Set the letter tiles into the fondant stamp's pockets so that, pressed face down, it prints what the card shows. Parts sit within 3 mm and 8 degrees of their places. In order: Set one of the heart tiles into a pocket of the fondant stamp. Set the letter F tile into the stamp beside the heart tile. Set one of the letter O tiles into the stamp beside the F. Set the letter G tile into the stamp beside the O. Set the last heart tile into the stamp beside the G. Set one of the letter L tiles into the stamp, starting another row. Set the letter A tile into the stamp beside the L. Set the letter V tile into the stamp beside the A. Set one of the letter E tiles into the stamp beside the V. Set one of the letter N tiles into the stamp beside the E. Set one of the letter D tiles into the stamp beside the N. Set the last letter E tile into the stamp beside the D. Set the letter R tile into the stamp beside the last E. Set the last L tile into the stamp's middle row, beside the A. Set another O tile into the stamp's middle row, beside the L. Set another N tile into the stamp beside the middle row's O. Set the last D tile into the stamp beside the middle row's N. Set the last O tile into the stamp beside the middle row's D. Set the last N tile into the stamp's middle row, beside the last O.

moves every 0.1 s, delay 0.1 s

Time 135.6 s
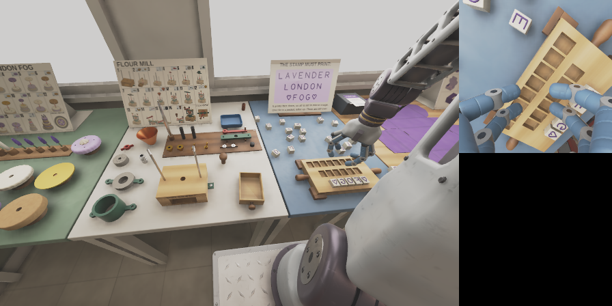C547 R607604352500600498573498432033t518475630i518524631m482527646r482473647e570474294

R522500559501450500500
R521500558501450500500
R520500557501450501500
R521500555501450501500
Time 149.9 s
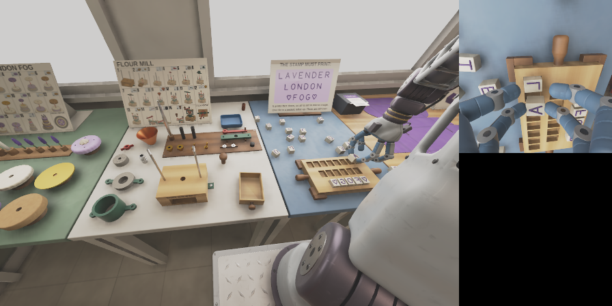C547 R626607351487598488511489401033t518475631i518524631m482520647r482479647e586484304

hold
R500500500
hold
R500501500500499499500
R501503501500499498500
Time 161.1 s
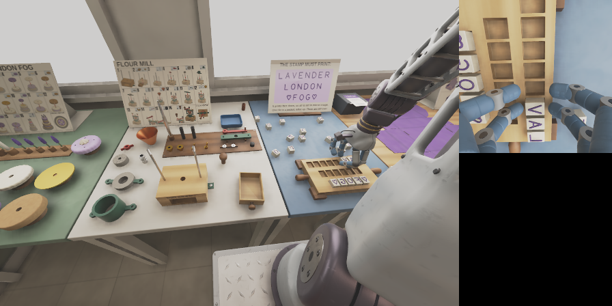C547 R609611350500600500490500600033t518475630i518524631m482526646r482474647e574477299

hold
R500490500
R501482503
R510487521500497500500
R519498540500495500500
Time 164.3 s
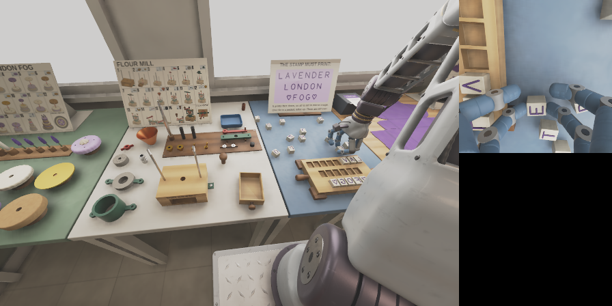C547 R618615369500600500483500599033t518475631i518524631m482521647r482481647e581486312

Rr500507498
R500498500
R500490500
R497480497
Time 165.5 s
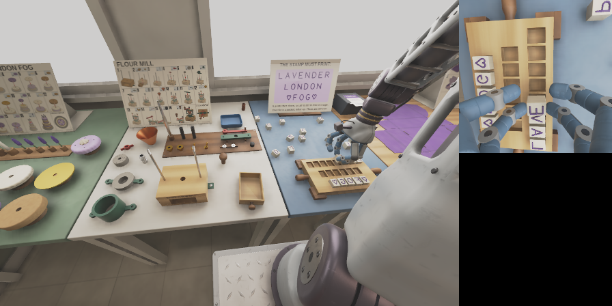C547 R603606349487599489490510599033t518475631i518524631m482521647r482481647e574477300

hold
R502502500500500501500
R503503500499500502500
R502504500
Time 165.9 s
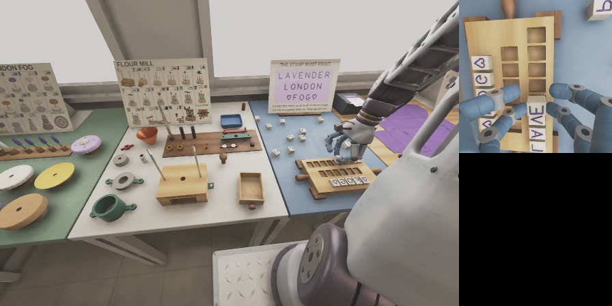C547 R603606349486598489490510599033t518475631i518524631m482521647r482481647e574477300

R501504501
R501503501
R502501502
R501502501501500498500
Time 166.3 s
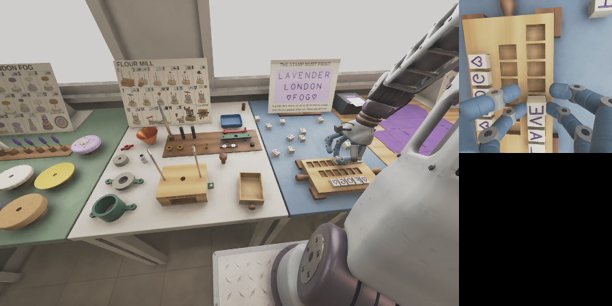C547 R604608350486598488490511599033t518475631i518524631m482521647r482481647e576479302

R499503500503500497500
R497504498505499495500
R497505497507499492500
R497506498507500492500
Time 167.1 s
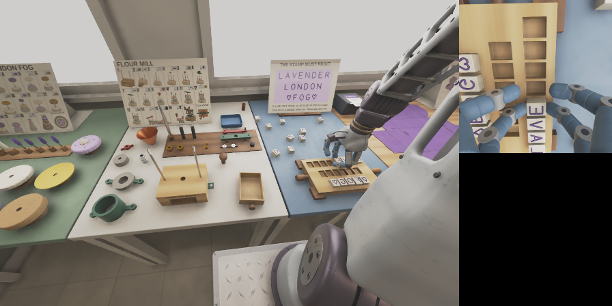C547 R603611349499600500490500599033t518475631i518524631m482521647r482481647e571475298

hold
Rm500504500r500496500
hold
Rm500503499
Rm500503499r500496500
Rm500504500r500495500
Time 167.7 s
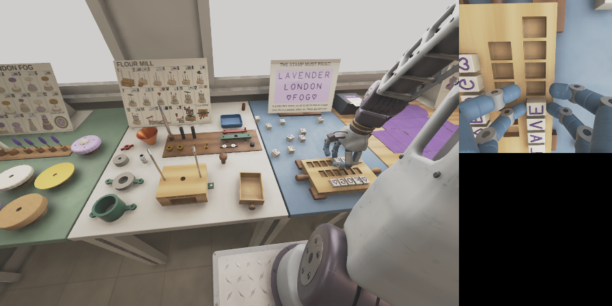C547 R603611349499600500490500599033t518475630i518524631m482523647r482479647e571475298

Rm500504501r500494501
Rr500493501
Rr500493501
Rm500502501r500494501
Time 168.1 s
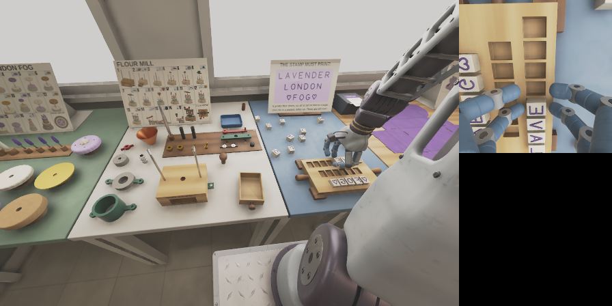C547 R603611349499600500490500599033t518475630i518524631m482527647r482475647e571475298

Rr500496501
Rm500502501r500499501
Rm500503501r500502501
Rr500503501
R500500500r500504501
R500492500m500499499
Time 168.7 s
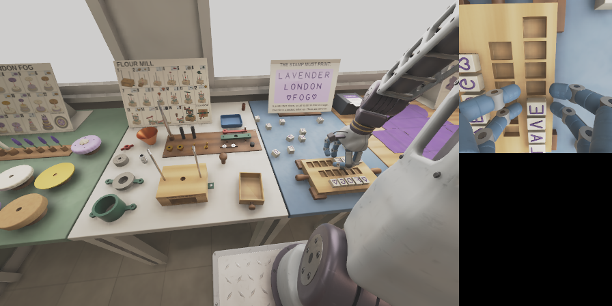C547 R603611349499600500490500599033t518475631i518524631m482529648r482472648e571475298

R499483502m500498499
R495483509r500501500
R490489519
R484495531500499500500
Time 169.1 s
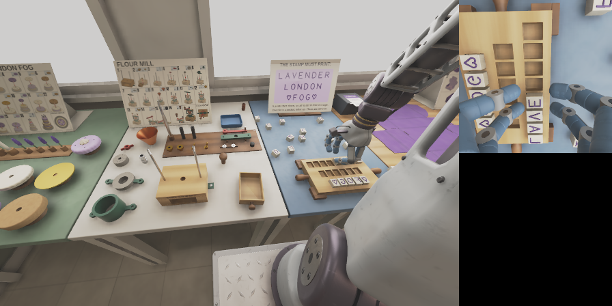C547 R602605351499600500490500599033t518475631i518524631m482528647r482476649e569474295

R478499542
R474501549500498500500m500500499
R473500551
R475504547500498500500
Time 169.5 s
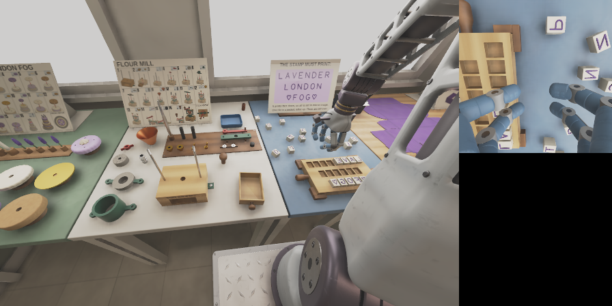C547 R593604368499600500488500599033t518475631i518524631m482528647r482476649e566477304

R478507541
R484509531501499500500
R490509519
R495506509
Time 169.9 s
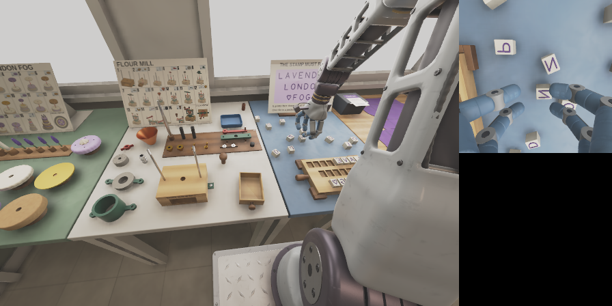C547 R584607386500600499486501599033t518475630i518524631m482528646r482476649e564483316

hold
hold
hold
R500507500
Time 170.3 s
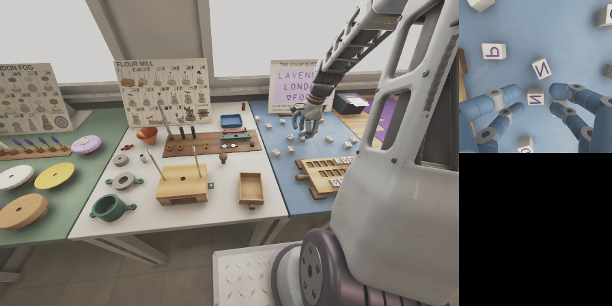C547 R583608388500600500486500599033t518475630i518524631m482528646r482476649e563485318

R500513500
R500514500
R500511500
R500509500
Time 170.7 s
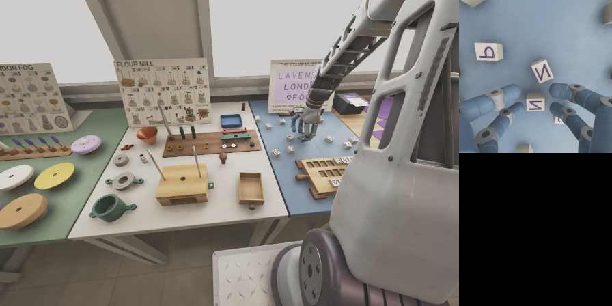C547 R583613388500600500486500599033t518475630i518524631m482528646r482476649e564486320

R500505500
hold
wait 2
Rm500497501r500507498
hold
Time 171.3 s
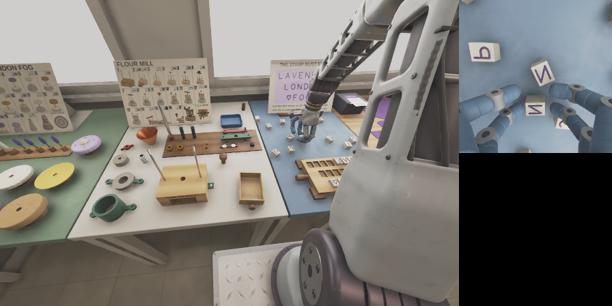C547 R583615388500600500486500599033t518475630i518524631m482528646r482476649e564487321

hold
Rm500496500
Rm500495500
hold
Rm500495500
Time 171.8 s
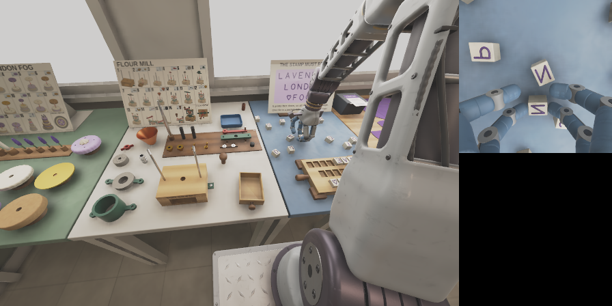C547 R583615388500600500486500599033t518475630i518524631m482524647r482482647e564487321

Rm500495499
Rr500503499
Rr500504499
Rr500505498
Rr500506498
R500499500
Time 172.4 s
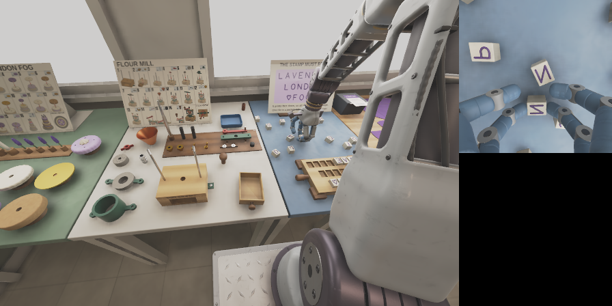C547 R583615388500600500486500599033t518475631i518524631m482522648r482481647e564487321

R500490500
R501479498
R504474487500501500500
R509475473
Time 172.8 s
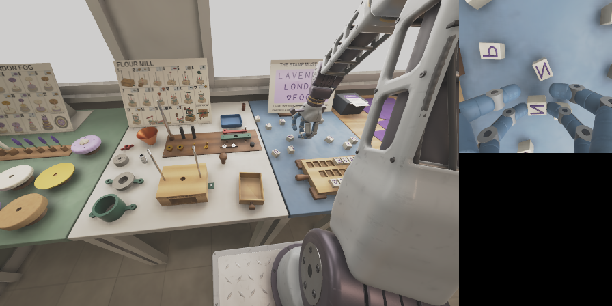C547 R583609387500600500486500599033t518475630i518524631m482522648r482482646e564485319

R516481455499502501500
R522490441497503502500
R524497438495503505500
R522502443493502508500
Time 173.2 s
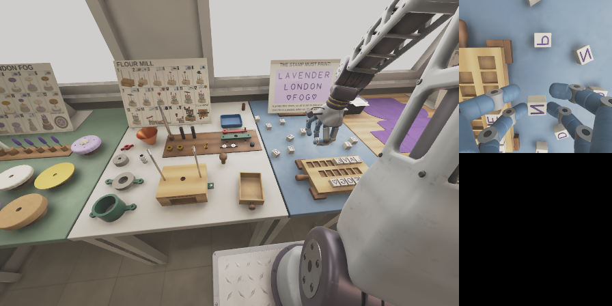C547 R590602366497600498490502599033t518475630i518524631m482522648r482482646e565477304

R516504457493501508500
R510505472494501506500
R505507487496500503500
R502509496498500501500
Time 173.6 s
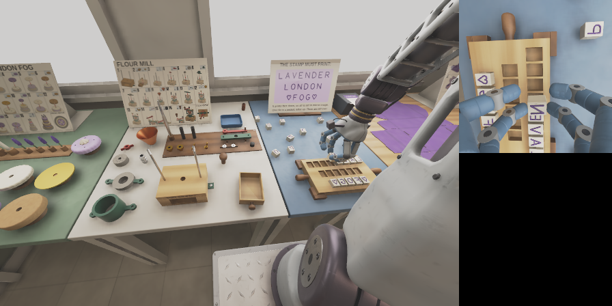C547 R596604349487599490491509599033t518475630i518524631m482522648r482482646e570475298

R500506500
hold
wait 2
R501501500
R502502500500501500500
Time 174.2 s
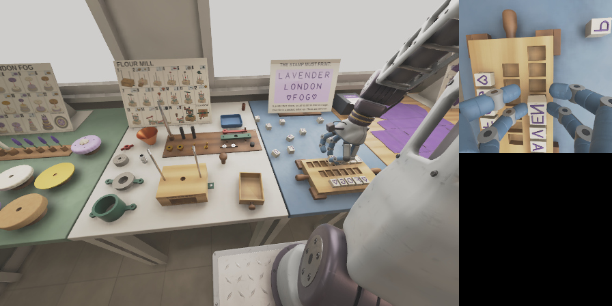C547 R596606349486598489491510599033t518475630i518524631m482522648r482482646e571476299

R502503500
R501504500
R501503501
R501501502
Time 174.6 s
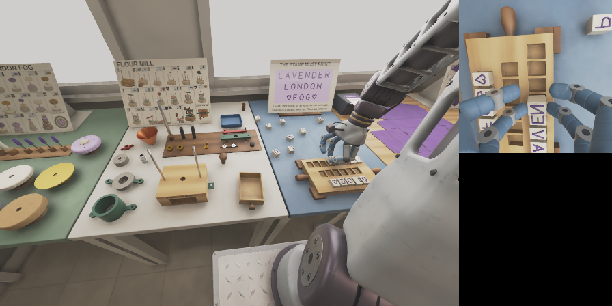C547 R597607349486598489492510599033t518475630i518524631m482522648r482482646e572477300

R501502502501500499500
R499503500502500498500
R498504498505500495500
R497505497507500492500
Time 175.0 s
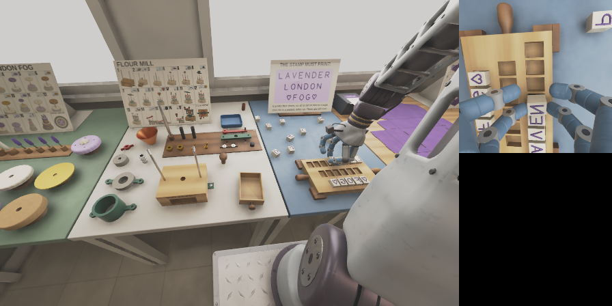C547 R597608349488599490492509599033t518475630i518524631m482522648r482482646e572477300

R497505497507500492500
R498505498505500494500
R499503499503500497500
hold
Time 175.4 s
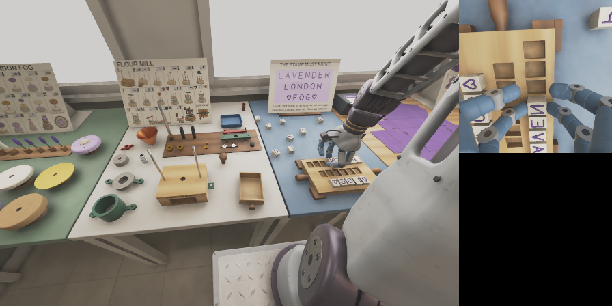C547 R596610348498600499492501600033t518475630i518524631m482522648r482482646e568474297

hold
hold
Rm500504500r500497500
Rr500497499
Rm500503499
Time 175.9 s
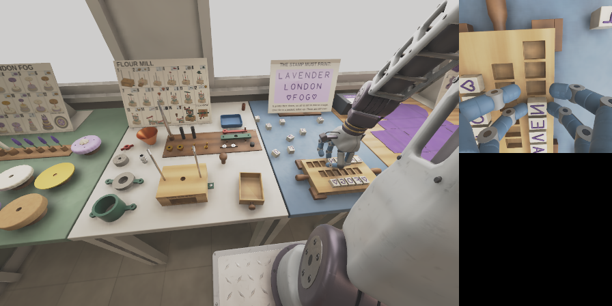C547 R596611348499600500492500600033t518475630i518524631m482524648r482481646e568474296

Rm500504500r500496500
Rr500495501
Rm500502500r500494501
hold
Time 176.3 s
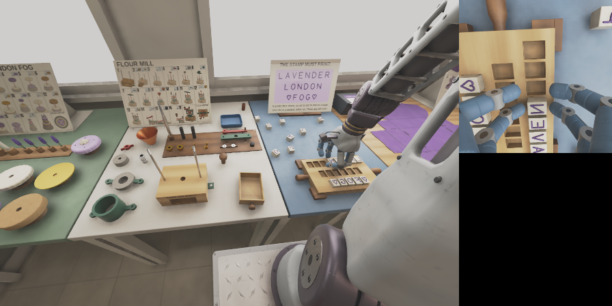C547 R596611348499600500492500600033t518475630i518524631m482528647r482476646e568474296

Rr500497500
hold
hold
R500491500
R501482502500499500500
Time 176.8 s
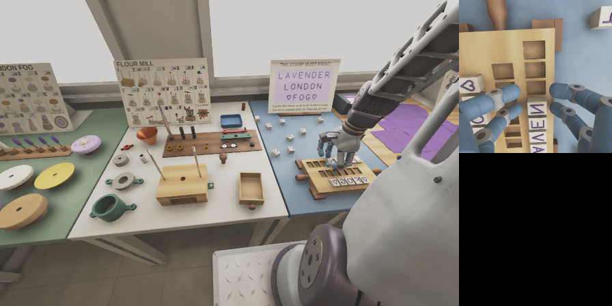C547 R596611348499600500492500600033t518475631i518524631m482528647r482473647e568474296

R506483511500496500500
R512491525500492500500
R520496542500487499500
R526499555500483499500
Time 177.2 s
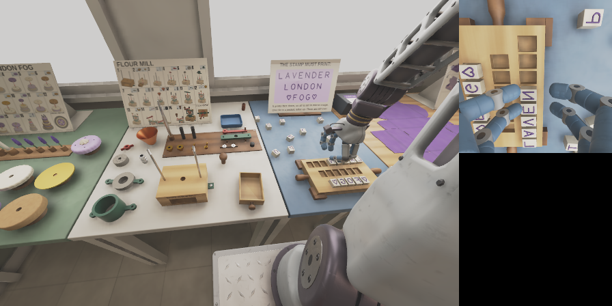C547 R599605354499600500486499599033t518475631i518524631m482528647r482472647e568474296

R529504559500481500500
R527507555500482500500
R520510541500487499500
R513510526501492499500
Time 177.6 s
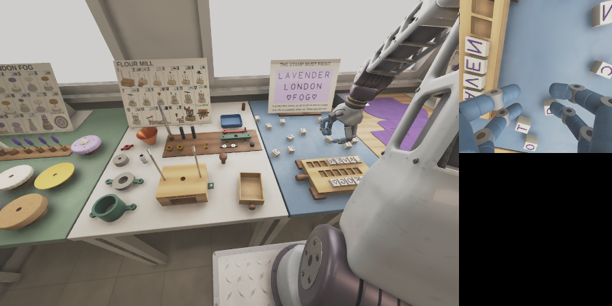C547 R611606378499600499461500592033t518475630i518524631m482528647r482472647e576484312

R507506513501496499500
hold
hold
hold
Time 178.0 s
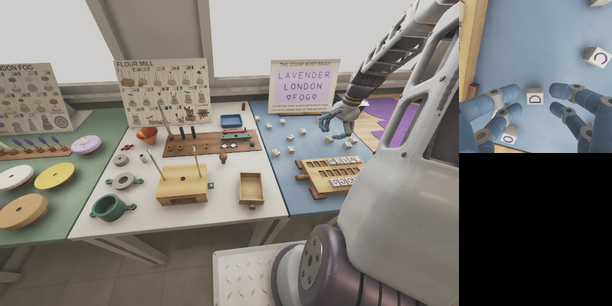C547 R614609385500600499453501588033t518475630i518524631m482528647r482472647e578489318

R499506499
R499513498
R499515499
R500511499
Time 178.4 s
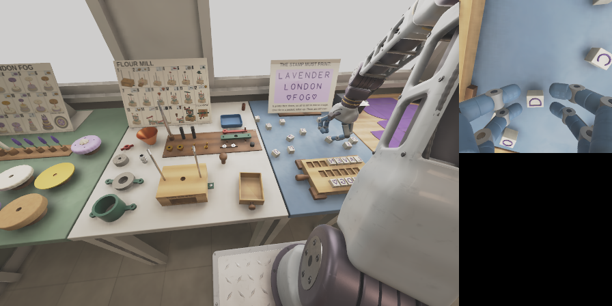C547 R614611384500600500454500589033t518475630i518524631m482528647r482472647e579490319

R500508500
R500505500
hold
hold
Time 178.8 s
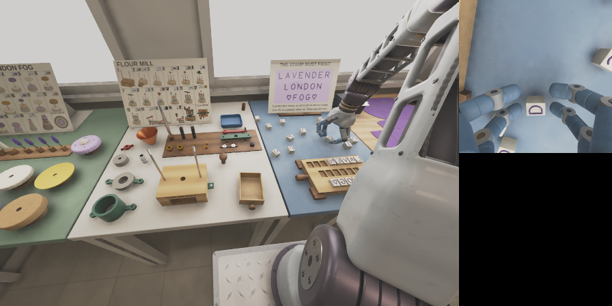C547 R614615384500600500454500589033t518475630i518524631m482528647r482472647e580491320

hold
Rm500495500r500503501
hold
Rr500503501
Rm500495500r500505500
Rm500495500r500505500
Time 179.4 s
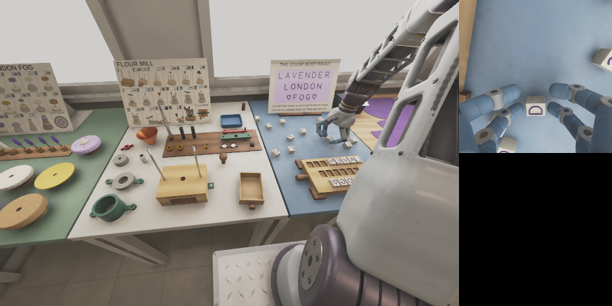C547 R614615384500600500454500589033t518475630i518524631m482524647r482475647e580491320

Rm500495499r500505499
Rr500505499
Rm500496499r500506499
Rm500494499
Rr500506499
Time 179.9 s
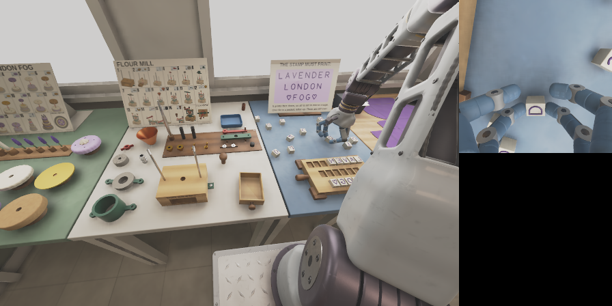C547 R614615384500600500454500589033t518475631i518524631m482520647r482479647e580491320

Rr500507498
Rm500493498
R500498500
R500490500
R499480499
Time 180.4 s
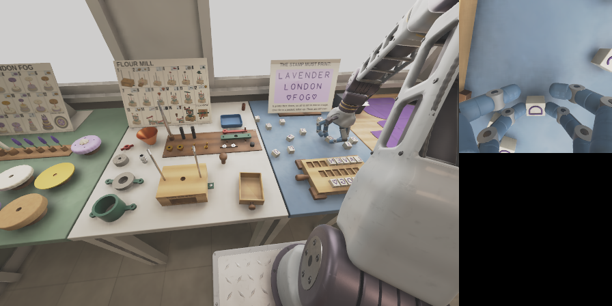C547 R614614384500600500454500589033t518475631i518524631m482520647r482480647e580491320

R494474491500502501500
R488474482500505501500
R480481471499509500500
R473490461499512501500
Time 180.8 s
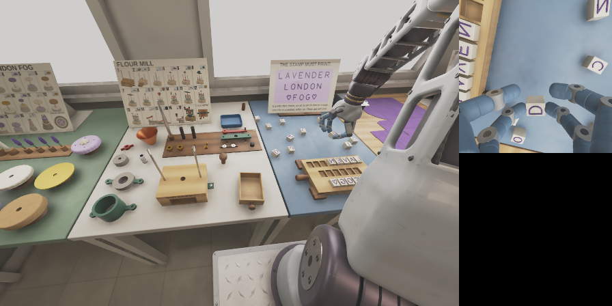C547 R610604379500600500458500591033t518475631i518524631m482520647r482480647e576485313

R469496455498514502500
R468498454496515503500
R470501457493514505500
R475503462492512507500
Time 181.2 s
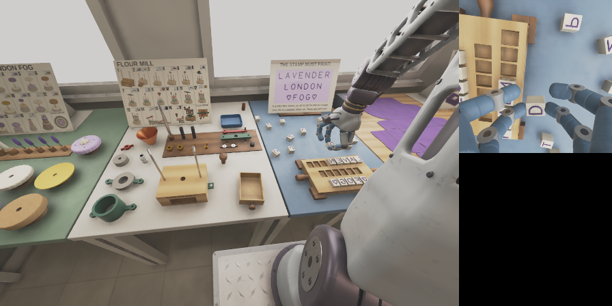C547 R597602360496600496479503598033t518475631i518524631m482520647r482480647e568476301

R482504472493508506500
R489505482494505504500
R494507492
R498509498
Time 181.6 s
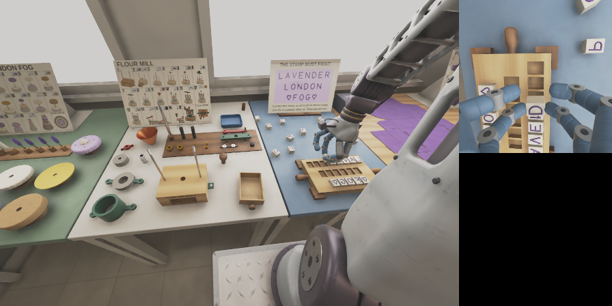C547 R589604349488599488489511599033t518475631i518524631m482520647r482480647e566474297

R500506500500500501500
hold
hold
hold
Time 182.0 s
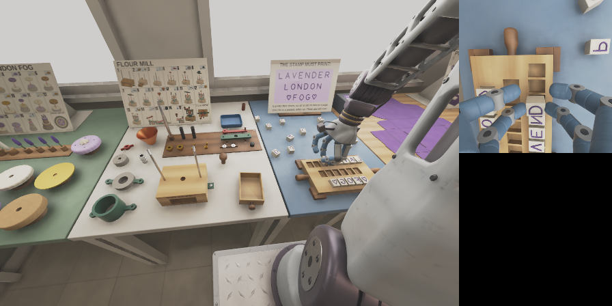C547 R589606349487598488489511599033t518475631i518524631m482520647r482480647e567475298

R501501500
R502502500
R501503500
R500504501
R501503501
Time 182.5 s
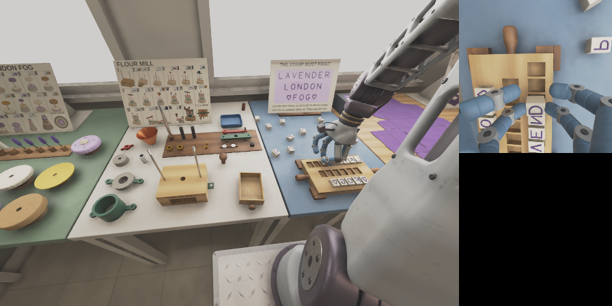C547 R590607349487598488489511599033t518475631i518524631m482520647r482480647e568475299

R502501502
R501502501500500499500
R499503499502500497500
R498504498505500494500
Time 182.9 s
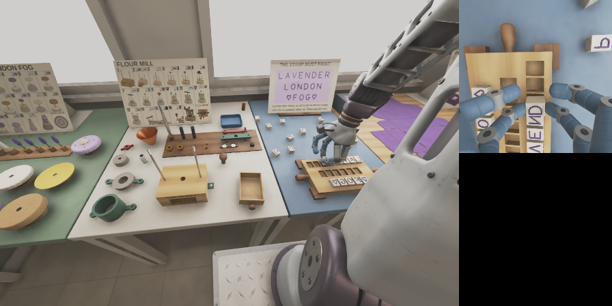C547 R590608349489599488489511599033t518475631i518524631m482519647r482479647e568476300

R497505498507500492500
R497506498507500493500
R498507498505500495500
R499504499503500497500
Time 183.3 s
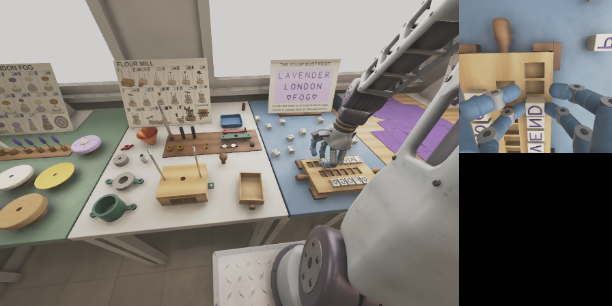C547 R589610348499600497490503599033t518475630i518524631m482519647r482479647e565474296

hold
hold
hold
Rm500503499r500496500
hold
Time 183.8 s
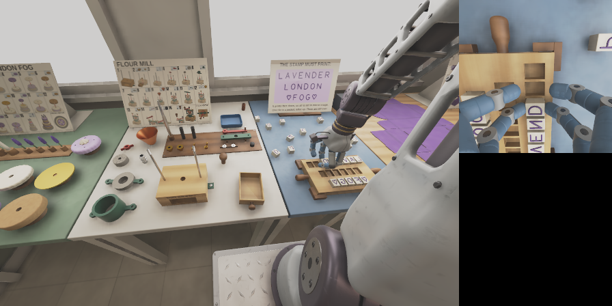C547 R589611348500600499490501600033t518475631i518524631m482519647r482479647e564473296

hold
Rm500505500r500496500
Rm500505500
Rm500505500r500497499
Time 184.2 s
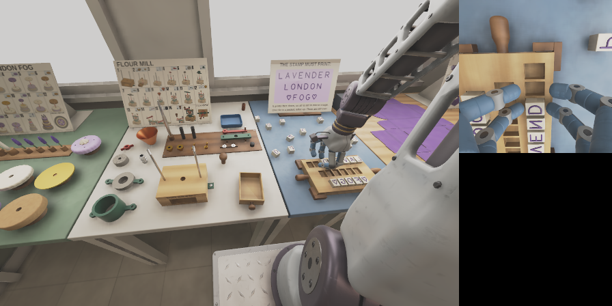C547 R589611348500600499490501600033t518475630i518524631m482523646r482474648e564473296

hold
hold
hold
R500490500
R500482501
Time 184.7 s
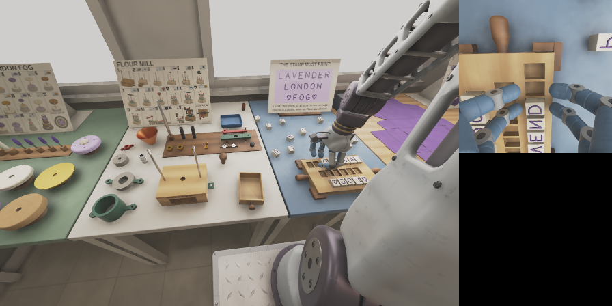C547 R589611348500600499490501600033t518475630i518524631m482527646r482472647e564473296

R497484510
R493491522500501500500
R488496537
R484499550500501500500
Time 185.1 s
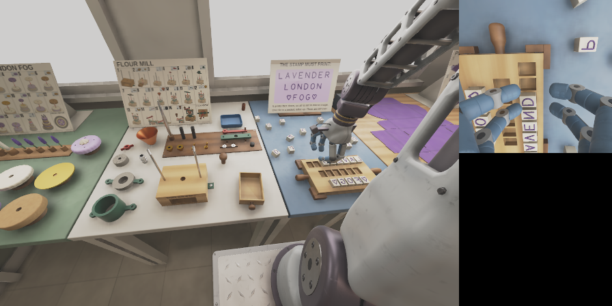C547 R588604353500600499491501600033t518475630i518524631m482527646r482472647e562472294

R482500558500502500500
R481500561
R481500561501502501500
R481500561501502501500
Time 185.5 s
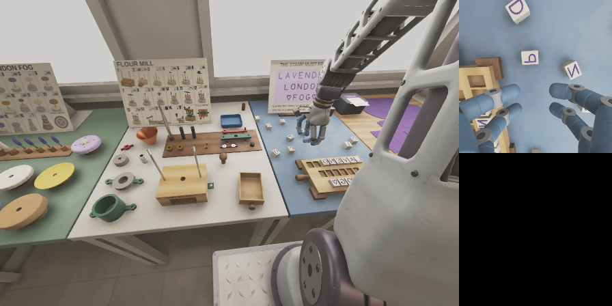C547 R580604377501600499493501600033t518475630i518524631m482527646r482472647e561479309

R481500562501502500500
R480501561501502500500
R482504556501502500500
R485508549501502500500
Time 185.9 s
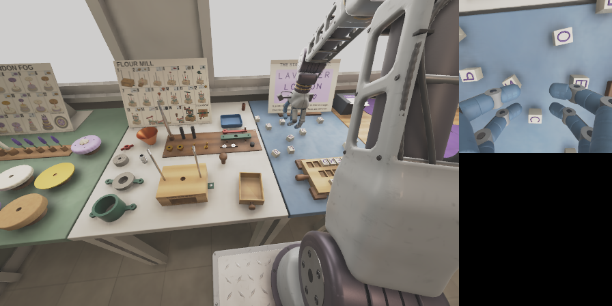C547 R572604404500600499496501600033t518475630i518524631m482527646r482472647e558490326

R489510536
R493509523
R497505511
R499502503
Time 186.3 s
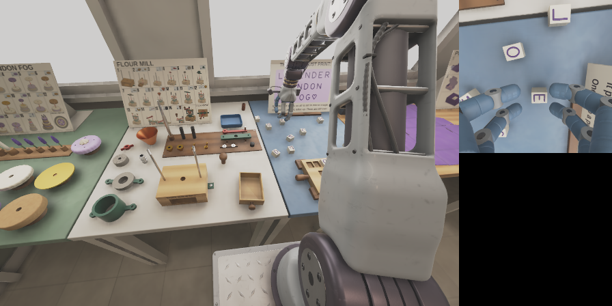C547 R567608420501600499498501600033t518475630i518524631m482527646r482472647e556501338

R500500500
hold
R500501500
R501507500
